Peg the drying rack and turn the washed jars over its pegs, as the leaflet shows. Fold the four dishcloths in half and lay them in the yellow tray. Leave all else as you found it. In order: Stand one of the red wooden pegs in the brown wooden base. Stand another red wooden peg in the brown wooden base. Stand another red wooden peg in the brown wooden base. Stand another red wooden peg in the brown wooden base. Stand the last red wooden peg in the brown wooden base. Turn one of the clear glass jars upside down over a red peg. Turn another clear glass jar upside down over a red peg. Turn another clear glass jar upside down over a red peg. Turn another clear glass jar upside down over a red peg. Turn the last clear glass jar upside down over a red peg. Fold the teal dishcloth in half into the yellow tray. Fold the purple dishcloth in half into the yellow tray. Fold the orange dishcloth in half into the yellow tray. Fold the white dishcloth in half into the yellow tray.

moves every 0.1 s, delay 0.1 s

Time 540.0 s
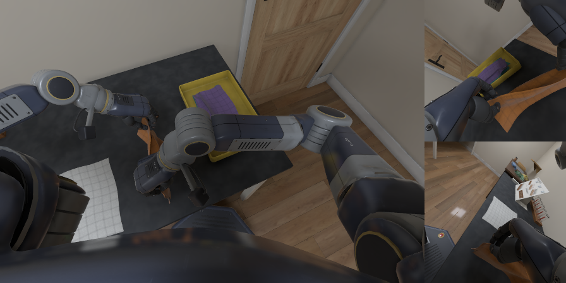C564 R466624276500600500406500465000t516544622i521558626m504555624r487552622l473554610e562595304 L449624322500600500407500463000t516455621i521440625m504440625r487444622l472442609e374558259 E506564

R500485499 L500484499500501500500
R501488499 L500488500500501500500
R501492499 L501492500500501500500
R501496499 L501496499
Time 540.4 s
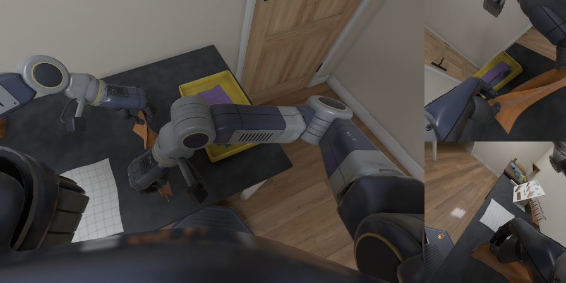C564 R466617276500600500406500465000t516544622i521558626m504555624r487552622l473554610e560591307 L448617323500600500407500464000t516455621i521440625m504440625r487444622l472442609e374555258 E506564

hold
hold
hold
hold
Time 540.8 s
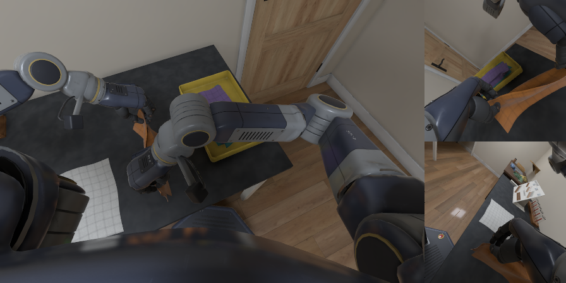C564 R466616276500600500406500465000t516544622i521558626m504555624r487552622l473554610e560591307 L448617323500600500406500465000t516455621i521440625m504440625r487444622l472442609e373555258 E506564

hold
R503500498
hold
R502500499
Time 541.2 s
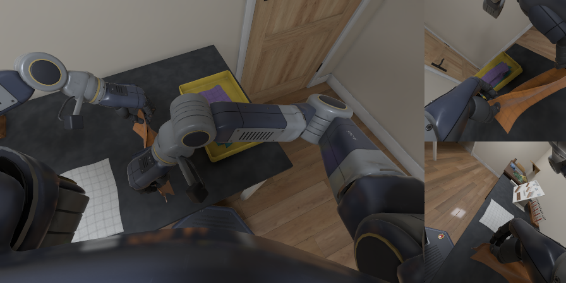C564 R466617276500600500406500465000t516544622i521558626m504555624r487552622l473554610e560591307 L448617323500600500406500465000t516455621i521440625m504440625r487444622l472442609e374555258 E506564

hold
hold
hold
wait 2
R503499503 L503500503e501497507
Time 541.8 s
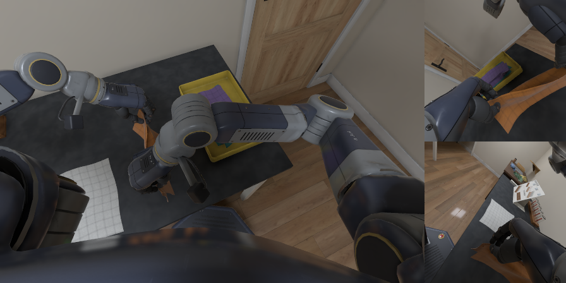C564 R466617276500600500406500465000t516544622i521558626m504555624r487552622l473554610e560591307 L448617323500600500406500465000t516455621i521440625m504440625r487444622l472442609e373555258 E506564

R506499507 L506500508
R509498513500499500500 L509501512500499500500
R512498517 L510501516
R514498520500499500500 L512502519500499500500
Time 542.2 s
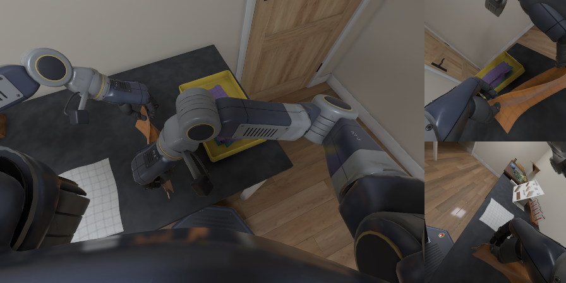C564 R468616280500600500407500464000t516544622i521558626m504555624r487552622l473554610e563591306 L450617326500600500407500464000t516455621i521440625m504440625r487444622l472442609e374554263 E506564

R515497521500498499500 L513502520e506499526
R515497522 L513502521501498500500
R515497523500499500500 L513502521
R515497522500498500500e514496499 L513502521500499500500
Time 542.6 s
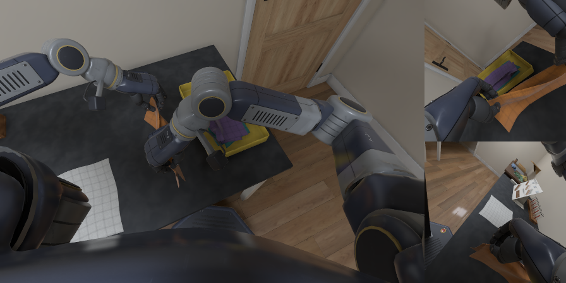C564 R474615289500600500407500462000t516544622i521558626m504555624r487552622l473554610e569590305 L455618335500600500407500462000t516455621i521440625m504440625r487444622l472442609e377554274 E506564

R515497522 L513501521500498500500
R515497523501499499500 L514501521
R515497522501499500500 L514502521501499500500e512499524
R516498521500499500500 L514503520501499500500
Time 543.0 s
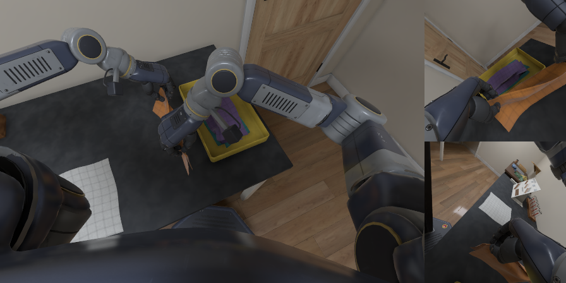C564 R480614299500600500408500461000t516544622i521558626m504555624r487552622l473554610e574589304 L460619344500600499408500461000t516455621i521440625m504440625r487444622l472442609e381556285 E506564

R516498522500499500500 L514502520
R516499521 L515501520501499500500
R516499521 L515502520
R516499520e508495499 L515502520
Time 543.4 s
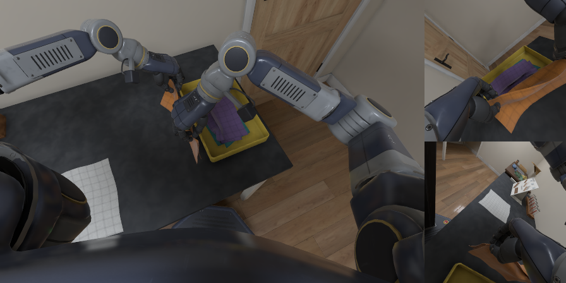C564 R486613309500600500409500459000t516544622i521558626m504555624r487552622l473554610e578588303 L466620354500600500409500459000t516455621i521440625m504440625r487444622l472442609e387556294 E506564

R516500520e507494500 L516502520
R517501520 L516503519
R517503520 L516505518e519505519
R514505517 L514508516e518504517
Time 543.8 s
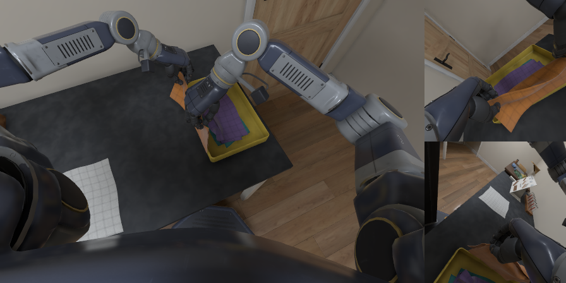C564 R494613320500600500409500459000t516544622i521558626m504555624r487552622l473554610e582587302 L474622364500600500409500459000t516455621i521440625m504440625r487444622l472442609e394559303 E506564

R511508513 L511511512500500500500
R507509507 L507511507
R504508503 L504509503
R502505500
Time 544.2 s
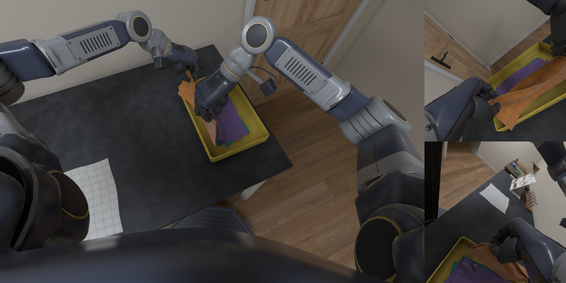C564 R499617326500600500409500459000t516544622i521558626m504555624r487552622l473554610e583587301 L478627370500600500409500459000t516455621i521440625m504440625r487444622l472442609e400561308 E506564

hold
L500499499
hold
R500499499
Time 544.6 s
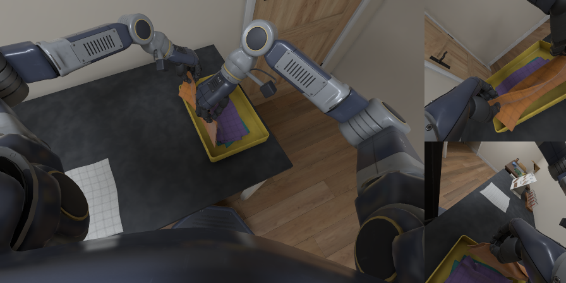C564 R499618326500600500409500459000t516544622i521558626m504555624r487552622l473554610e583588301 L479628371500600500409500459000t516455621i521440625m504440625r487444622l472442609e400562308 E506564

hold
hold
hold
hold
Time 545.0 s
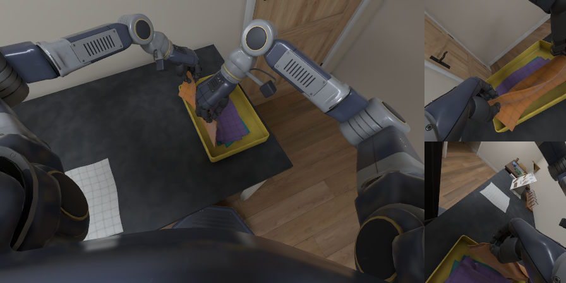C564 R499618326500600500409500459000t516544622i521558626m504555624r487552622l473554610e583588301 L479628371500600500409500459000t516455621i521440625m504440625r487444622l472442609e400562308 E506564

hold
hold
hold
hold
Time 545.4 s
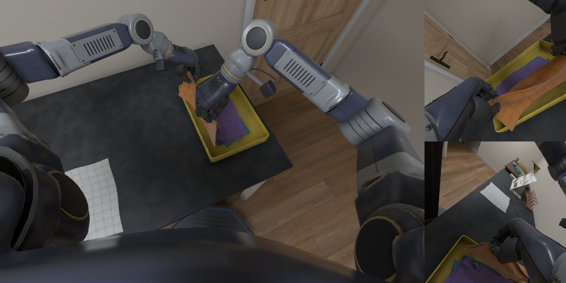C564 R499618326500600500409500459000t516544622i521558626m504555624r487552622l473554610e583588301 L479628371500600500409500459000t516455621i521440625m504440625r487444622l472442609e400562308 E506564

hold
R501503499 L501501499
R501506499 L501504499500500501500
R501509499 L501506499
R502512499 L501508500499500502500
